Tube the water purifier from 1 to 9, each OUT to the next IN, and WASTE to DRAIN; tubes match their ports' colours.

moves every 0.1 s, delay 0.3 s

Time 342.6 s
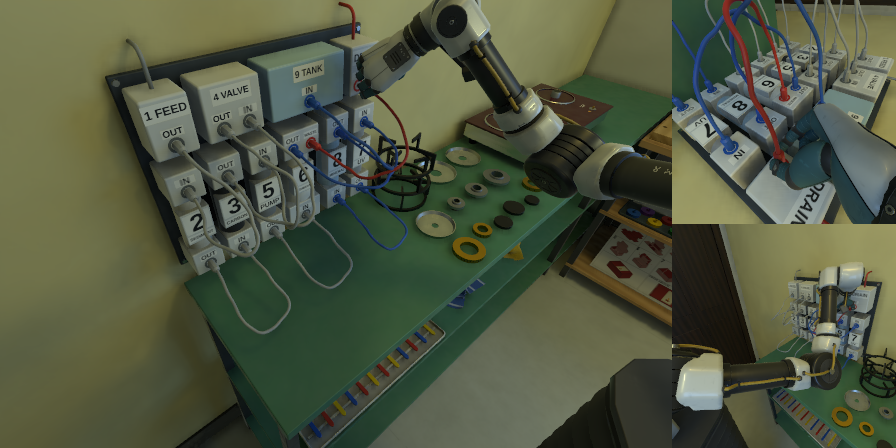C542 R514573438469562572428534440003t517534624i516559625m507545563r490543556l478542551e593580380

hold
R498499503
hold
hold
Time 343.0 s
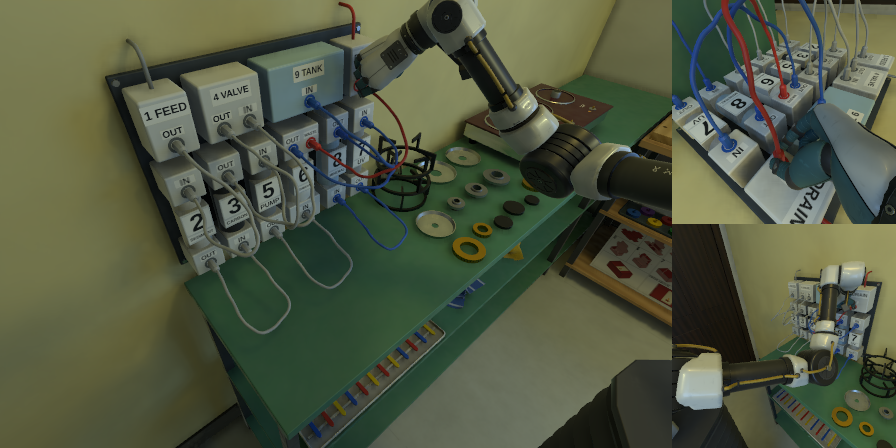C542 R513572439469562572428534440002t518535624i516559625m507545563r490543556l478542551e591579380

R500499500t500514495i502485495
R502499498t500501500i500499500
R504499496t500498500i500502500
R506498493t501496500i500504500
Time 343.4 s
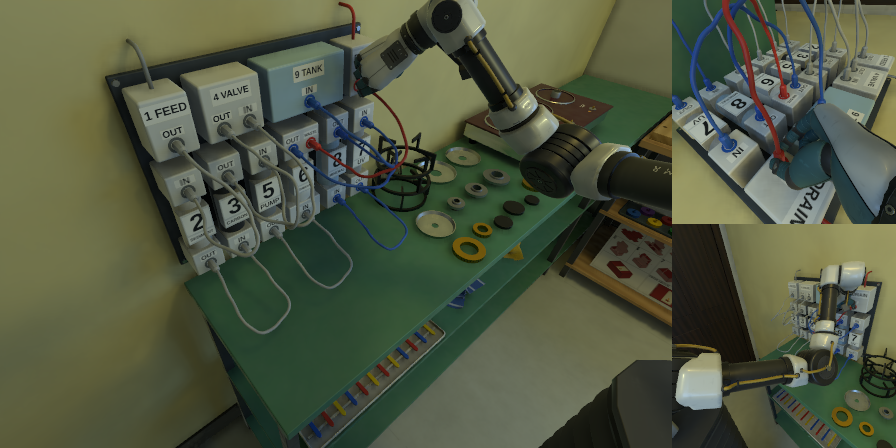C542 R513572439469562572428534440002t518534624i516558625m507545562r490543556l478542551e592580380

R508497489
R509496487
R507497490500499500500t499498500i500502500m500500502r500498502l500499501
Rt498498500m500499507r500499504l501498505
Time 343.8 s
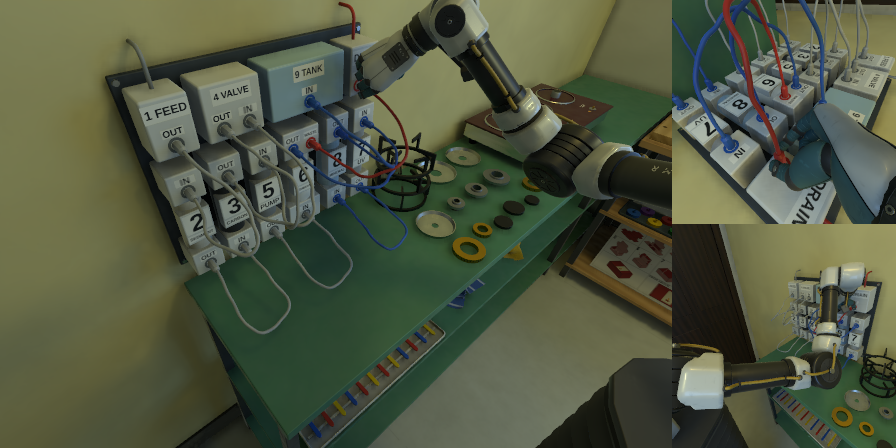C542 R514573438469562572428534440007t517532624i516562625m507545562r490543556l478542551e595580381

Rm500499505r500497505l500499503
Ri499501500m499500507r500499506l501498505
Rt499500501m499500505l500499504
Rt499504501i500495500m500500506r500500504l501499504
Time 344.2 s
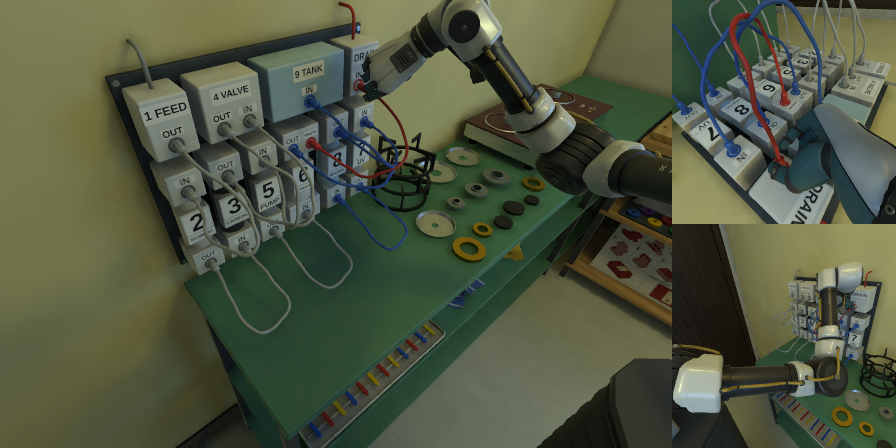C542 R517572435468561572428534439010t517529624i516564626m507544565r490541558l478541553e600580382

R501499498
Rt500506500i501494500m500500502
Rt500506500i501494500
R500498499t500506500i501494500
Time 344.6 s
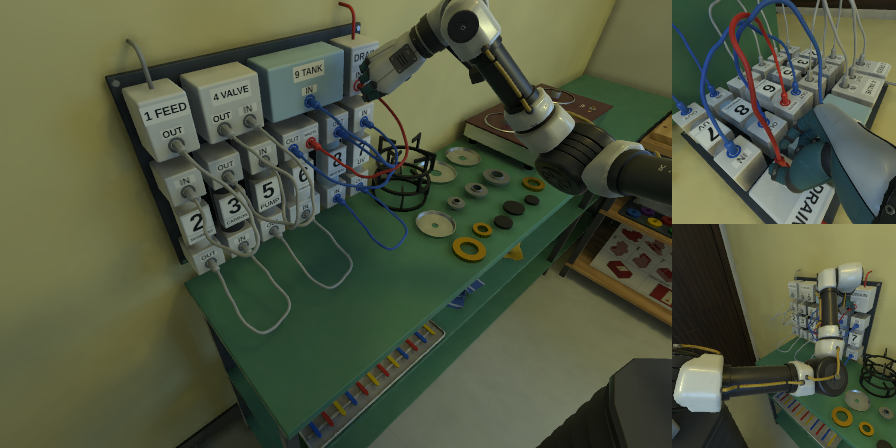C542 R516573435468562572428534439010t516529625i515565626m506543572r490540564l478539558e600580382

Rt499506500i500494500
R499498500t500506499i501494499
R497498502t500507500i501493499
R496497505t500507499i501496499
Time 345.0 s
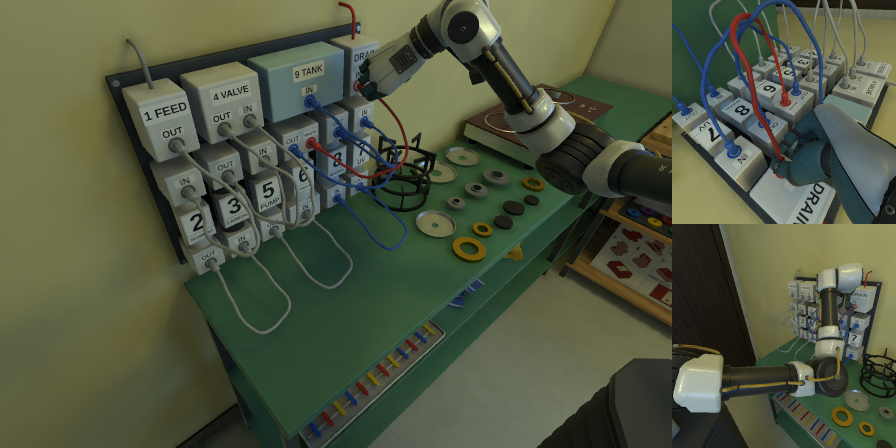C542 R516573435468562572428534439000t515537625i516556626m506543574r490540566l479539559e600580382

R494496507t501520492i503480492m500500498r500500499l500500499
R492497509t503535482i507464481m500500497r500500497l500500498
R491498511t504545472i509454470m500500497l501500497
R491499512t503543474i507457472m500500497r500500497
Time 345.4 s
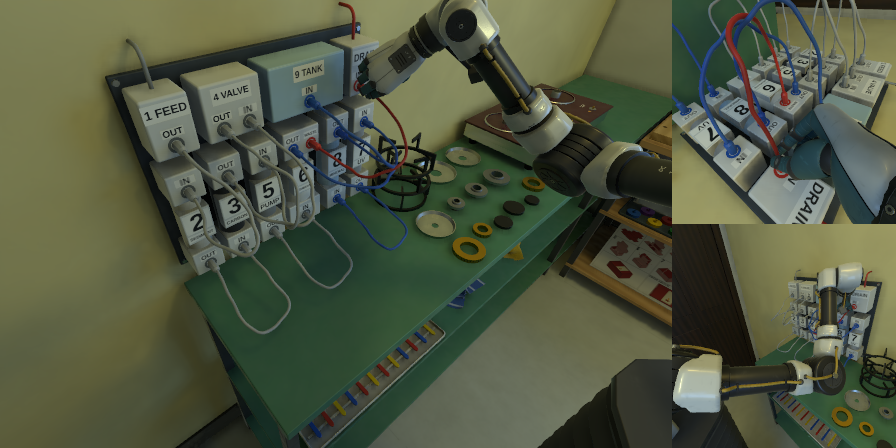C542 R516572435468562572428534439000t517539626i517556627m506543574r490540566l479539559e597580381

R490499511t503540478i508460476m500500497r500500497l501501497
R490498511t502535482i507465481m500500497r500500497
Rt501530486i505469485m500500497l500500498
Rt500524490i504475489m500500497r499501498l500501499
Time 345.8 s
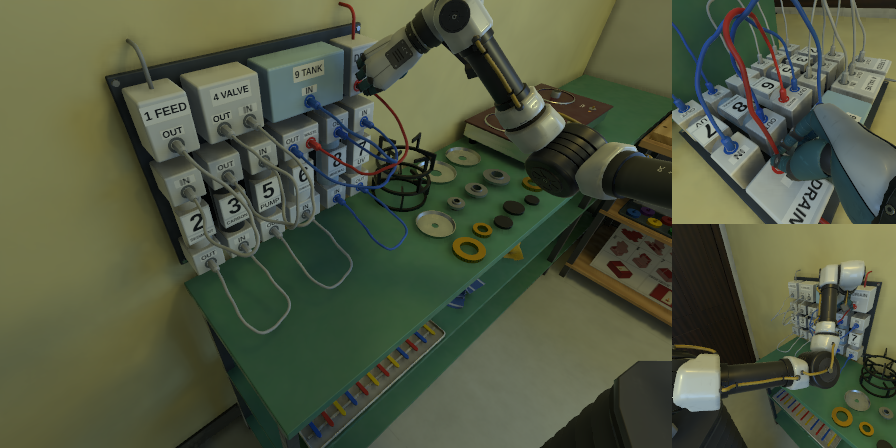C542 R515572437468563571429534439000t518540625i517555626m506543571r490540563l479539556e593579380

Rt499519493i502480492m500501499r499502499
Rt498514495i501486495r500501500l500500501
Rt496511496i498489496m500500502r500500502
R494501506t494509497i495490496m500500502
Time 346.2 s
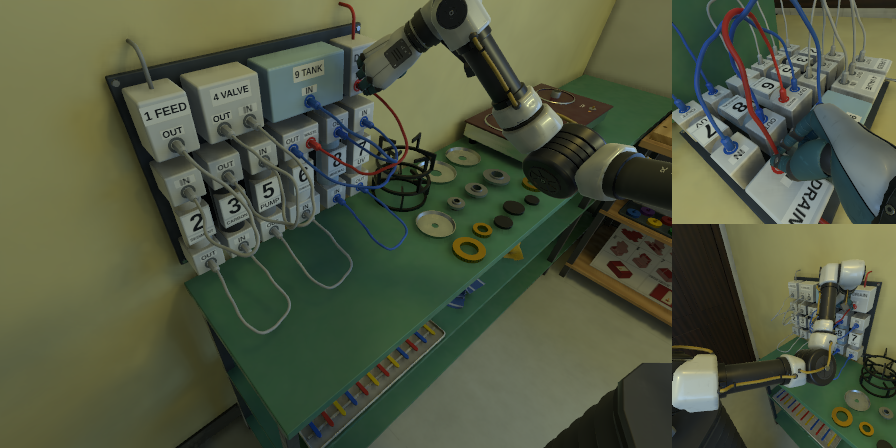C542 R514572437469563571429534439000t518539625i518555627m506544567r490540559l479540554e590579380

R496499504t496500499i499496498m500499504r500500502l500500502
R498499501t496491500i499506499m500500505r500499503l500499504
R500500498t495488500i498509499m500500505r500498503l500499504
R502499495t494488500i498509499r500499503
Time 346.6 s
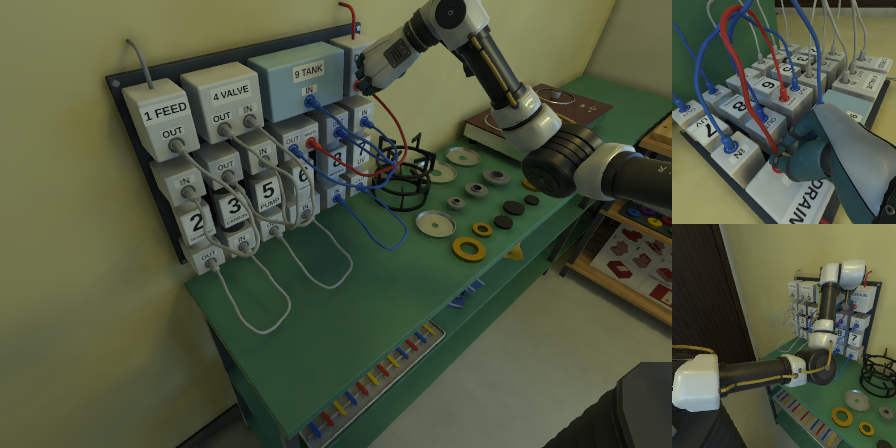C542 R514572437469563571429534439000t520540625i518557627m506544568r490541561l479540555e591579380

R504496492t496492499i497506499
R504490490t499498500i499502500
R504485487i499500500r500501501
R503481486t501502500
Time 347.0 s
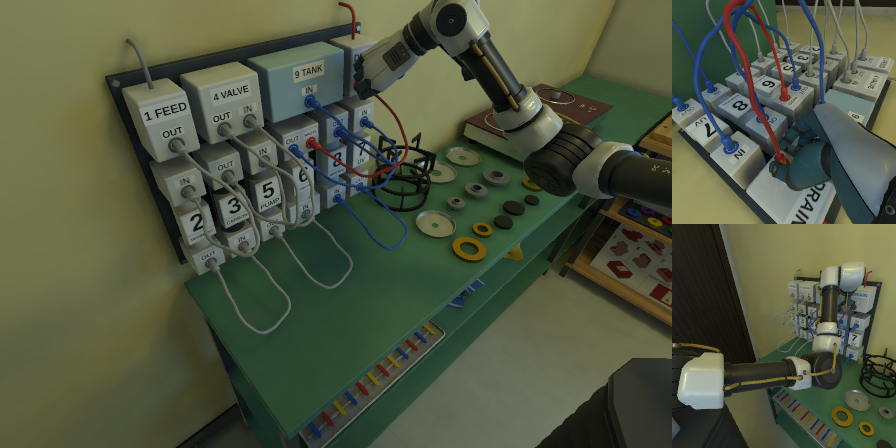C542 R514573438468562572428534439010t515529625i516564626m506544574r490539564l478539559e595580381

R502480486
R502480485
R503478483
R506479475
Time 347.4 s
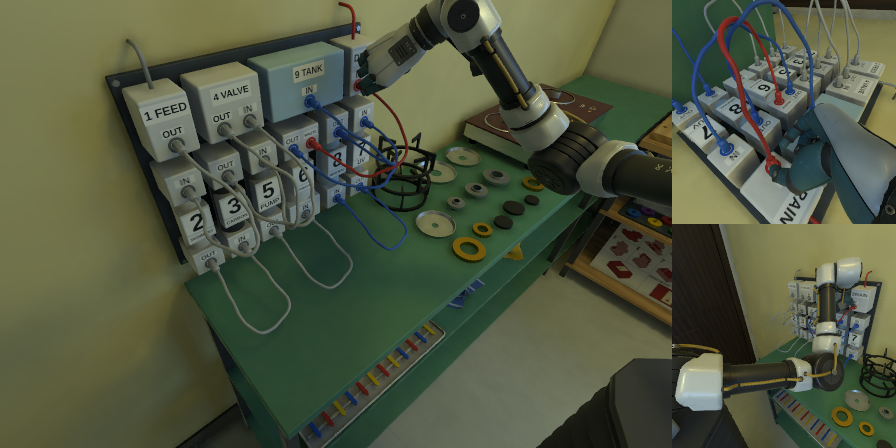C542 R516567433468561572428534439013t514527624i515566625m506544574r490540566l478539559e595579382

R509481465
R513485454499500499500
R517488446
R518489443
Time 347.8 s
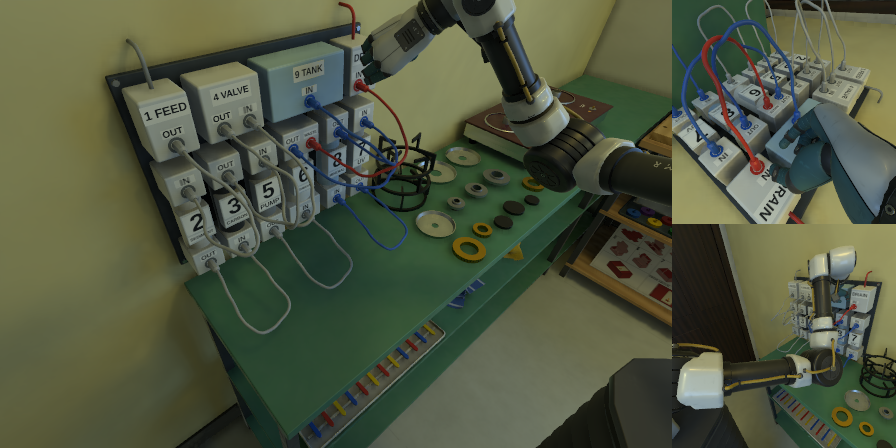C542 R517560426468561572428534439012t515528624i515566625m506544574r490540566l478539559e594578382

R518489444500500500500
R517490449
R515493457500500501500
R512496466
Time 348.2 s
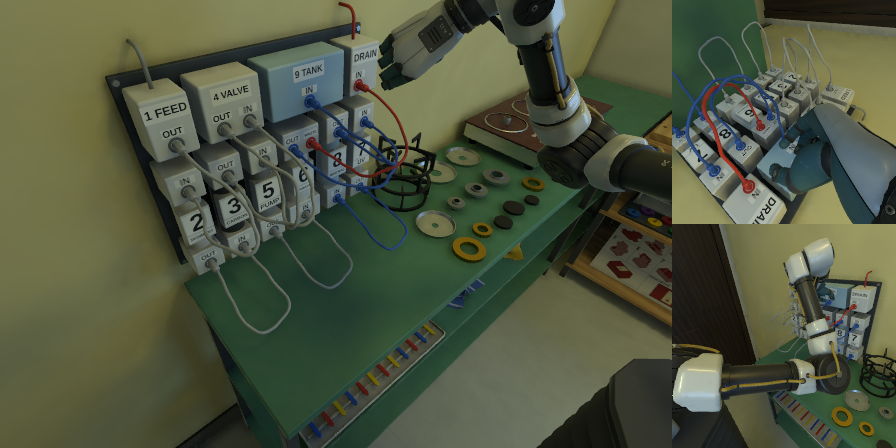C542 R524555404468562572428534439012t515528624i515566625m506544574r490540566l478539559e603577384

R509499473
R505500482499500499500
hold
R499498496
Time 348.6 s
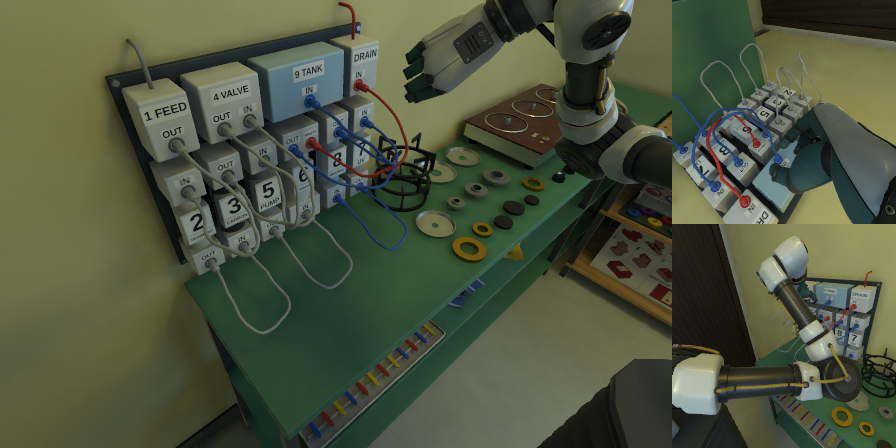C542 R531553388468561572428534440012t515528624i515566625m506544574r490540566l478539559e610573387

hold
R499498498
hold
hold
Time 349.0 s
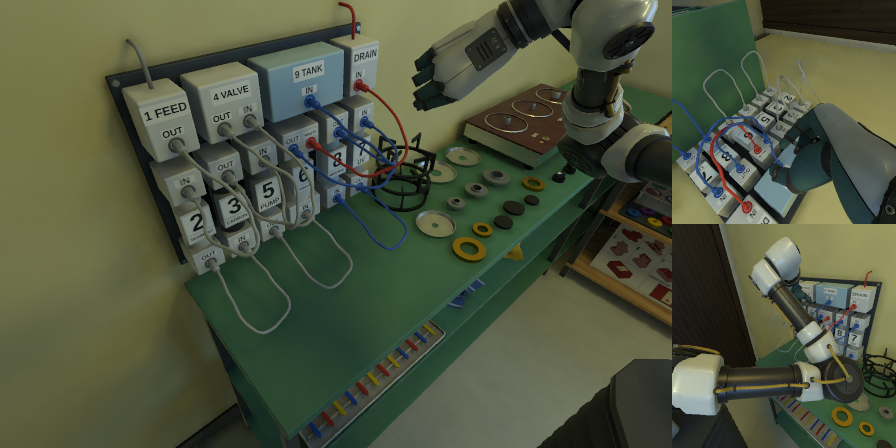C542 R532554385468562572428534439012t515528624i515566625m506544574r490540566l478539559e609573386

hold
hold
R498497498
R497497497
hold
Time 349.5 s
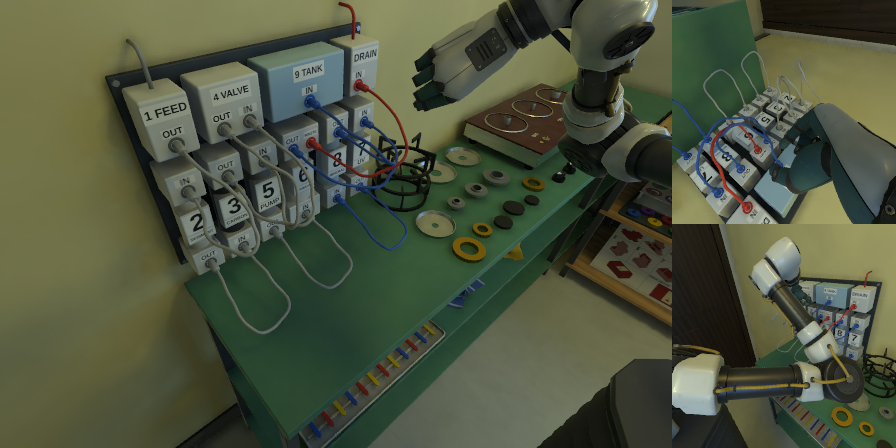C542 R532554385468562572428534439012t515528624i515566625m506544574r490540566l478539559e609573386

hold
hold
hold
hold
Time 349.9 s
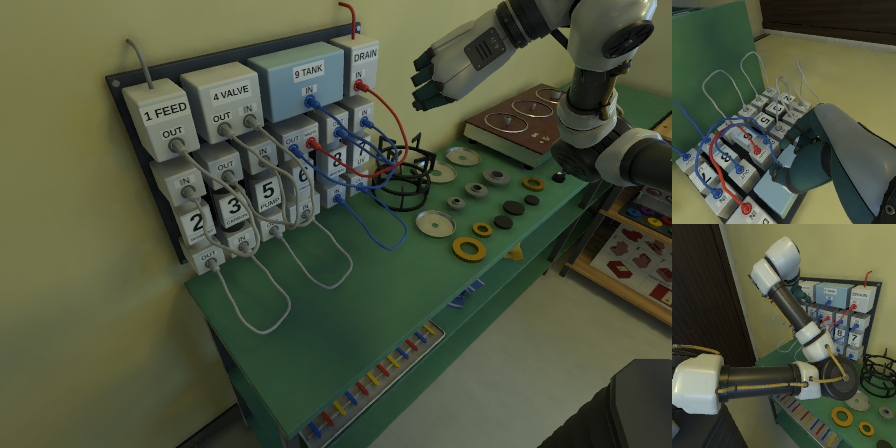C542 R532554385468562572428534439012t515528624i515566625m506544574r490540566l478539559e606575385

hold
hold
hold
hold
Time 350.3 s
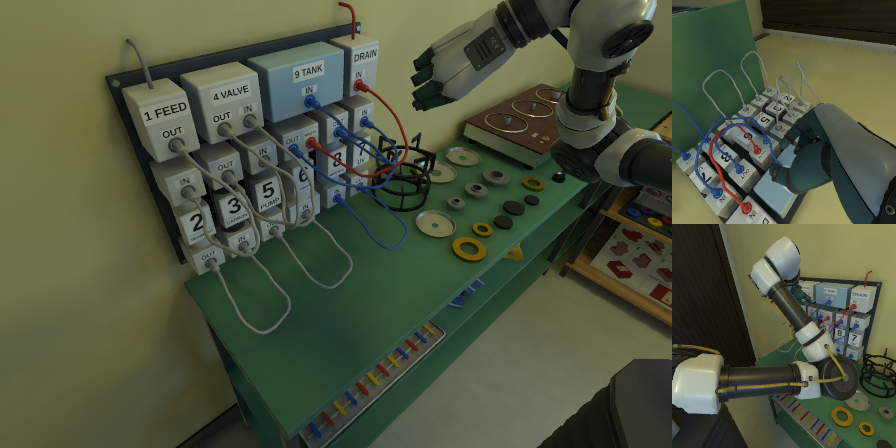C542 R532554385468562572428534439012t515528624i515566625m506544574r490540566l478539559e606575385

hold
hold
hold
hold
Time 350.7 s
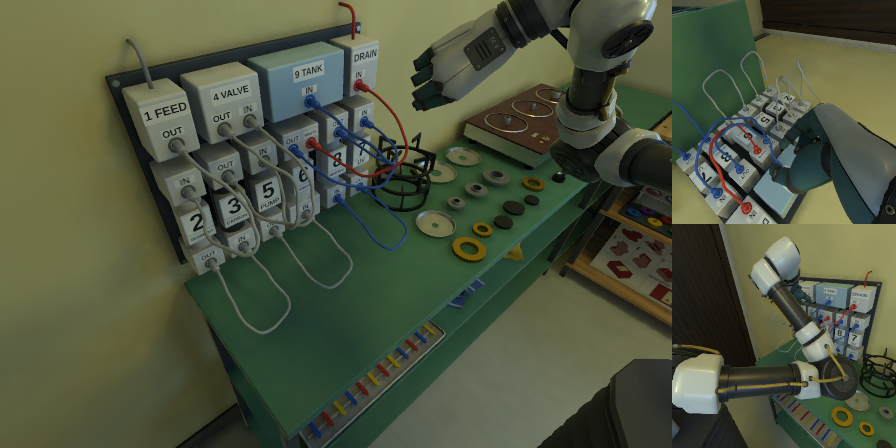C542 R532554385468562572428534439012t515528624i515566625m506544574r490540566l478539559e606575385

done
